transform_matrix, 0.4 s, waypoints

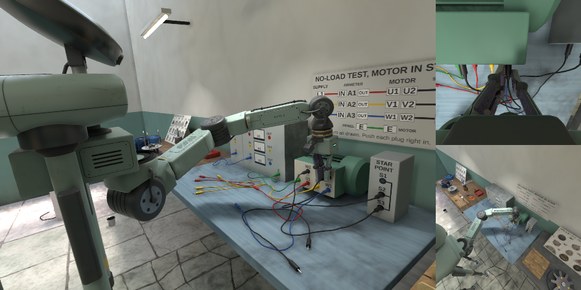R 831 -117 119, 9 0 -100, 1 -100 0, 11. Base. Camera 142 -587 437, 49 84 -23, 85 -51 -8
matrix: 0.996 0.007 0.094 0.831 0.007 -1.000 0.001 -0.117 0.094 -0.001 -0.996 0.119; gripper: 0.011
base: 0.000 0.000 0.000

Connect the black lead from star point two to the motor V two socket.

matrix: 0.994 0.007 0.105 0.837 0.006 -1.000 0.001 -0.117 0.105 -0.001 -0.994 0.119; gripper: 0.000
